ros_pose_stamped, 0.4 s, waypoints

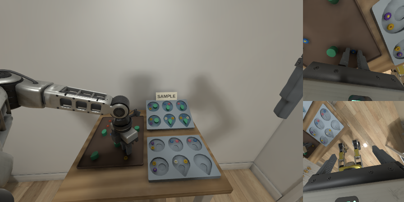R 344 -138 334, 0 0 -100, 0 -100 0, 110. L 360 274 22, 0 0 -100, -31 -95 0, 23. Base. Camera 121 40 430, 78 39 -49, 44 -90 0
right_pose: {position: {x: 0.3437, y: -0.1379, z: 0.3337}, orientation: {x: -1.000, y: 0.000, z: -0.001, w: 0.000}}
right_gripper: {position: 0.1100}
left_pose: {position: {x: 0.3598, y: 0.2743, z: 0.0221}, orientation: {x: -0.988, y: 0.155, z: 0.001, w: 0.000}}
left_gripper: {position: 0.0232}
base: {forward: 0.0000, left: 0.0000, turn_left: 0.000}

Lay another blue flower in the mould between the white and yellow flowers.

right_pose: {position: {x: 0.3439, y: -0.1380, z: 0.3337}, orientation: {x: -1.000, y: 0.000, z: 0.000, w: 0.000}}
left_pose: {position: {x: 0.3600, y: 0.2746, z: 0.0180}, orientation: {x: -0.988, y: 0.155, z: 0.000, w: 0.000}}
